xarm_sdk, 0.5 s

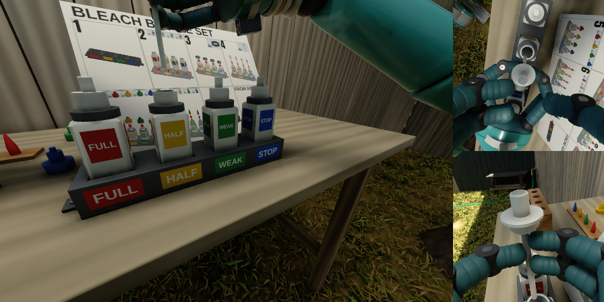R 406 83 222, -39 90 -21, 92 39 -6, 1, tips 0 -10 129, 12 8 130, -12 8 130. L 413 83 310, -1 -1 -100, 77 63 -1, 22, tips 0 20 130, 12 -19 131, -12 -19 131. Base. Head 0 25. Camera 188 0 147, 91 0 -42, 0 -100 0
right.set_servo_cartesian([406.4, 83.2, 221.8, -162.6, -77.6, 96.0])
right.set_gripper_position(7)
right.move_thumb(0.0, -10.2, 129.4)
right.move_index(11.5, 7.6, 130.1)
right.move_middle(-11.5, 8.3, 130.1)
left.set_servo_cartesian([412.7, 82.9, 309.7, -179.3, 0.0, 129.4])
left.set_gripper_position(150)
left.move_thumb(0.0, 20.3, 129.6)
left.move_index(11.5, -18.9, 131.0)
left.move_middle(-11.5, -19.0, 130.6)
base.move(0.0, 0.0, 0.0)
head.move(0.0, 24.5)

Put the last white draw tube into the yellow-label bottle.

right.set_servo_cartesian([406.4, 83.0, 222.2, -162.8, -77.6, 96.2])
right.set_gripper_position(0)
right.move_thumb(0.0, -5.2, 126.4)
right.move_index(11.5, 3.8, 127.9)
right.move_middle(-11.5, 4.9, 128.3)
left.set_servo_cartesian([411.3, 80.9, 283.2, -177.8, -0.2, 129.4])
left.set_gripper_position(108)
left.move_thumb(0.0, 16.7, 128.4)
left.move_index(11.5, -16.3, 129.8)
left.move_middle(-11.5, -16.4, 129.4)
base.move(0.1, -0.1, 0.0)
